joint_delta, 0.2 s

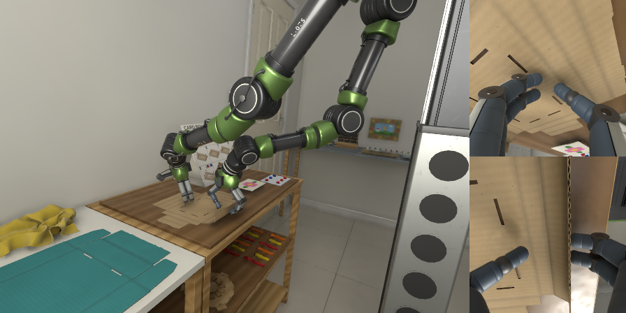R joints -44 9 69 -32 -52 -124, 444 71 806, -3 -1 -100, -100 -3 3, 45, tips 0 -31 130, 12 31 132, -12 31 132. L joints -4 28 39 51 -46 122, 612 82 815, -12 -26 -96, 79 -61 7, 15, tips 0 17 145, 12 -15 147, -12 -16 147. Torso joints 764. Base. Camera -34 796 1195, 52 -83 -22, -84 -54 6

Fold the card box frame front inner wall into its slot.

R547564441616460388498t500500500i500497499m500497499 L503516441545514441506t500501500i500487506m500501500 T499 B500500500
